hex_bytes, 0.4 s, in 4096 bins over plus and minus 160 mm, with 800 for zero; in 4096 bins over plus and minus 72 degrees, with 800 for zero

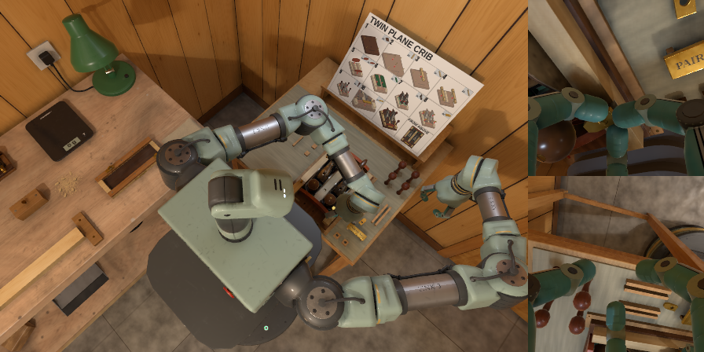R 538 1007 331, -1 100 0, -86 0 -51, 39, tips 0 -28 146, 24 14 147, -24 14 146. L 255 1106 326, -12 99 11, 73 16 -67, 8, tips 0 6 132, 14 -8 133, -13 -6 133. Base. Camera 1153, 0 92 39, 100 0 0

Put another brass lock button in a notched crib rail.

800800800800800800B8B8008008008008008008008008007F480B83F800800800FFF8007F67E68008008007ED813805800800800
